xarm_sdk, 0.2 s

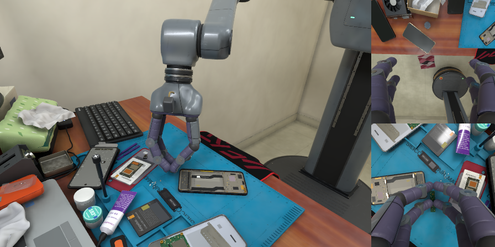R 852 -89 37, 23 21 -95, 67 -75 0, 0, tips 22 -7 176, 22 9 176, -22 9 176, -22 -10 176. L 691 297 246, 0 0 -100, 0 -100 0, 151, tips 22 88 176, 22 -88 176, -22 -88 176, -22 88 176. Camera 1118 261 382, -57 -66 -49, -77 64 3
right.set_servo_cartesian([852.0, -88.8, 36.7, -179.9, -17.9, 41.8])
right.set_gripper_position(0)
right.move_thumb(22.1, -7.1, 175.5)
right.move_index(22.1, 8.8, 175.6)
right.move_middle(-22.1, 9.0, 175.9)
right.move_ring(-22.1, -9.9, 175.9)
left.set_servo_cartesian([691.0, 297.4, 245.5, 180.0, 0.0, 0.0])
left.set_gripper_position(850)
left.move_thumb(22.1, 87.6, 175.9)
left.move_index(22.1, -87.6, 175.9)
left.move_middle(-22.1, -87.6, 175.9)
left.move_ring(-22.1, 87.7, 175.9)

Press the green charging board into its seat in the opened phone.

right.set_servo_cartesian([852.8, -85.6, 45.4, -179.9, -17.9, 42.3])
right.move_thumb(22.1, -4.9, 174.6)
right.move_index(22.1, 4.8, 174.2)
right.move_middle(-22.1, 3.9, 173.7)
right.move_ring(-22.1, -4.6, 173.6)
left.set_servo_cartesian([690.8, 297.1, 245.7, 180.0, 0.0, 0.0])
